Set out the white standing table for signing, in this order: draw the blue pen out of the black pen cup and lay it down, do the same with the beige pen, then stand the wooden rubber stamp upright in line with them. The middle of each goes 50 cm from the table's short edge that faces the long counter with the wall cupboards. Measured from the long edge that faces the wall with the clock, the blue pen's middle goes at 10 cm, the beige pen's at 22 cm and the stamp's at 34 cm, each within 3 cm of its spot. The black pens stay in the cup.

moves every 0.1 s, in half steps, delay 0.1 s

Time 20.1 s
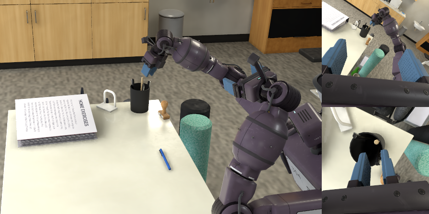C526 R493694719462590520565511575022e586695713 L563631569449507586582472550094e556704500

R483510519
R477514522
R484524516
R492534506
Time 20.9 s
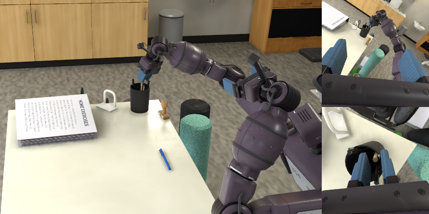C526 R488703723462590520565511575022e586696713 L563631569449507586582472550094e556704500

hold
hold
R500500500500500500478
hold
hold
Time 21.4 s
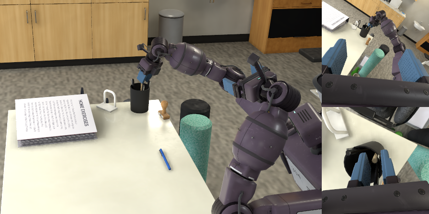C526 R488703723462590520565511575022e586696713 L563631569449507586582472550094e556704500

hold
hold
hold
R500500500
R499488497
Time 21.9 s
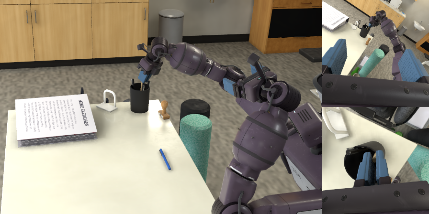C526 R488703723462590520565511575008e586696713 L563631569449507586582472550094e556704500

R499470497
R499442497
R499420497
R499404497
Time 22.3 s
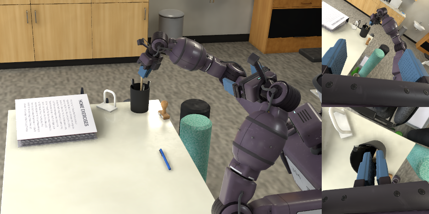C526 R488695722462590520565511575008e585691711 L563631569449507586582472550094e556704500

R500398500
R502396501
R502404501
R498428499
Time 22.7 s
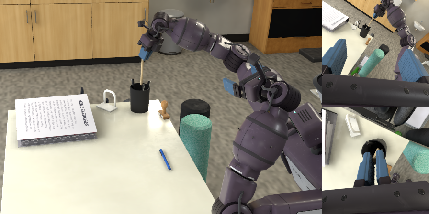C526 R488674722462590520565511575008e586667703 L563631569449507586582472550094e556704500

R498456499
R498478499
hold
hold
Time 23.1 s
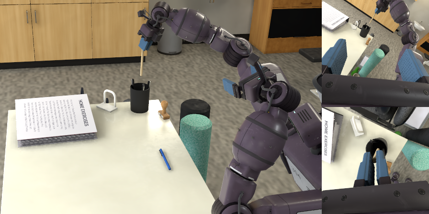C526 R488666722462590520565511575008e584658696 L563631569449507586582472550094e556704500

hold
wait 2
R501500503
hold
hold
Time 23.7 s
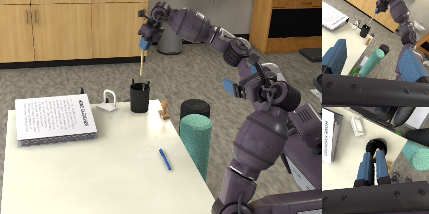C526 R488666722462590520565511575008e584658696 L563631569449507586582472550094e556704500

hold
R500500489495502496500
R501500473489504494500
R498502446481508487500
R496504422473510480500
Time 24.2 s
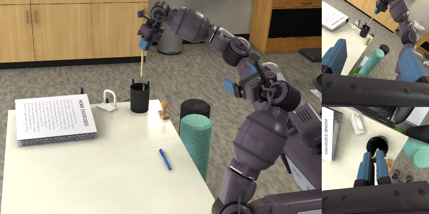C526 R488666720464592517566512574008e583657694 L563631569449507586582472550094e556704500

R493508400464512475500
R495514390461514473500
R493520387461514473500
R493526387461514473500
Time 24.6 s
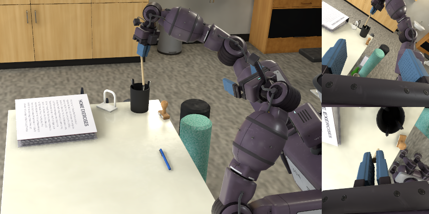C526 R487668700481598497574516565008e575653685 L563631569449507586582472550094e556704500

R493536387463512474500
R494542392463512474500
R494546396464512477500
R494550398468512478500
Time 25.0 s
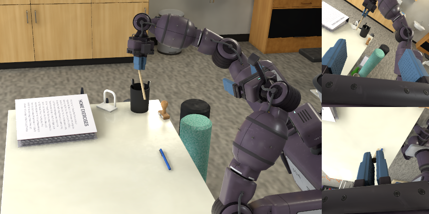C526 R485675677498596472583517553008e569655680 L563631569449507586582472550094e556704500

R492556402469510479500
R492560404469510480500
R491562406471512481500
R492562408471510481500
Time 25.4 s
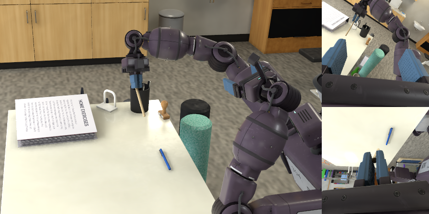C526 R484687656510587451589514543008e565658678 L563631569449507586582472550094e556704500

R492562408473510482500
R492566410473510482500
R491568416474510484500
R493570425476510485500
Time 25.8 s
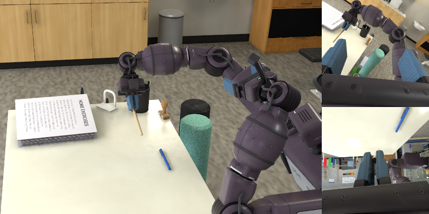C526 R482700637518573434594508534008e561662676 L563631569449507586582472550094e556704500

R494572439479508486500
R495576449482506490500
R497578461486506491500
R497576471487506493500
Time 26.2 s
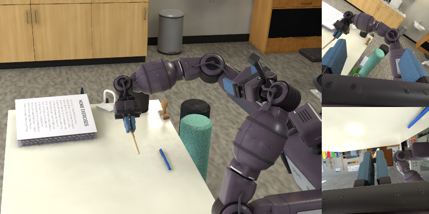C526 R481715623521560423596503528008e555669673 L563631569449507586582472550094e556704500

R498560482491504495500
R499544491
R499522496498500499500
hold
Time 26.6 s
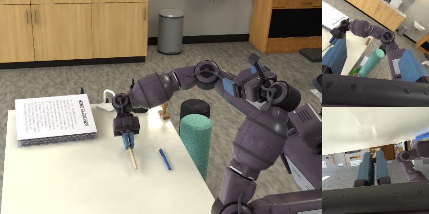C526 R481728619521554419597500525008e552675671 L563631569449507586582472550094e556704500

hold
hold
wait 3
R500502500
R500506500
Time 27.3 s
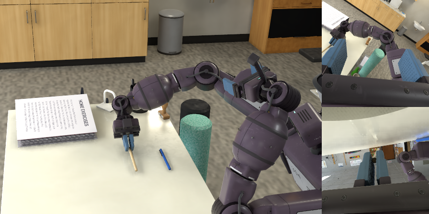C526 R481730618521554419597500526008e552675671 L563631569449507586582472550094e556704500

R500506500
R500506500
R500508500
R500512500
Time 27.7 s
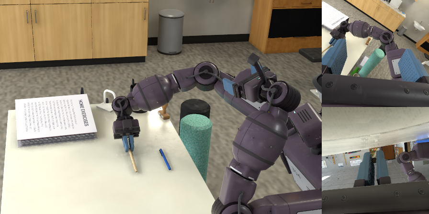C526 R481731618521554419597500526008e551675671 L563631569449507586582472550094e556704500

R500512500
R500510500
R500500500500500500500
hold
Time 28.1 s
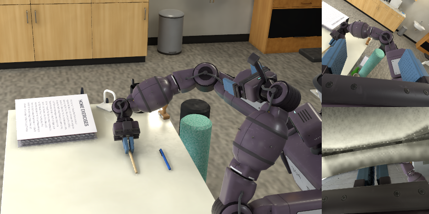C526 R481732619521554418597501526008e551676670 L563631569449507586582472550094e556704500

hold
hold
hold
hold
R500500500500500500540
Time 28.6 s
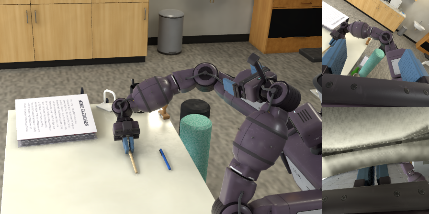C526 R481732618521553418597500526008e551676670 L563631569449507586582472550094e556704500

R500500500500500500540
R500500500500500500540
R500500500500500500540
R500500500500500500529
hold
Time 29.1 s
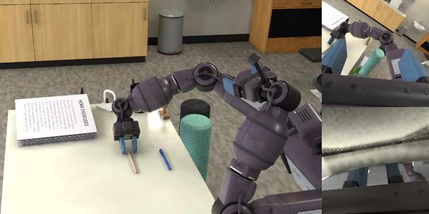C526 R481732619521554418597500525039e551676671 L563631569449507586582472550094e556704500

hold
R500490500502500501500
R499474504
R497448508503498503500
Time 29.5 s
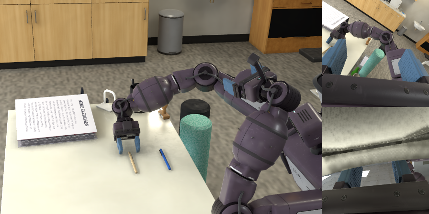C526 R481732619521554418597500525054e551676671 L563631569449507586582472550094e556704500

R499428515506494506500
R501422522512490513500
R505434527521484518500
R508458531527478525500
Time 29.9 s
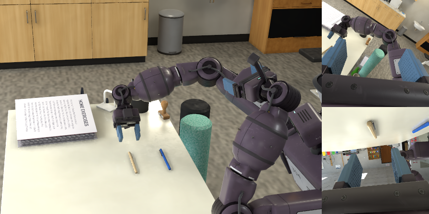C526 R481717622521561423595505530054e555668672 L563631569449507586582472550094e556704500

R513480530532474530500
R514496533534472531500
R512496532534472531500
R511498534534474531500
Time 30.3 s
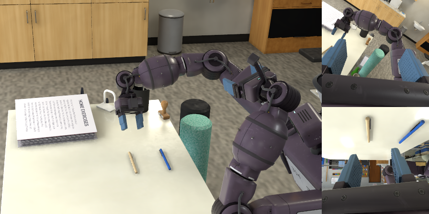C526 R483713628519578441587515547054e558663673 L563631569449507586582472550094e556704500

R512496532533474533500
R512496532533474533500
R509494533534472531500
R508494532535472532500
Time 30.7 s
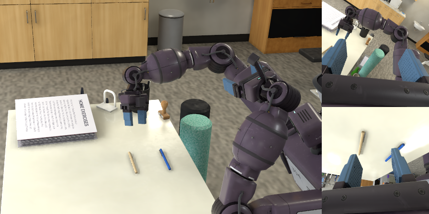C526 R485712635507593464572520567054e565657676 L563631569449507586582472550094e556704500

R508494531535474532500
R511494534533474533500
R512492538533474533500
R518494551532474530500
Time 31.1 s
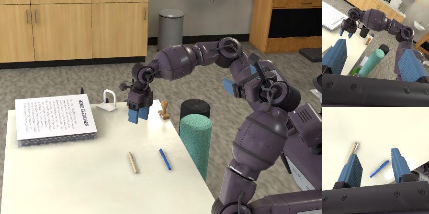C526 R487710642489599488552516584054e572653681 L563631569449507586582472550094e556704500

R528496565530476528500
R534500572525480524500e549564590
R532500566517486517500e536590589
R528504559512492508500e522612580
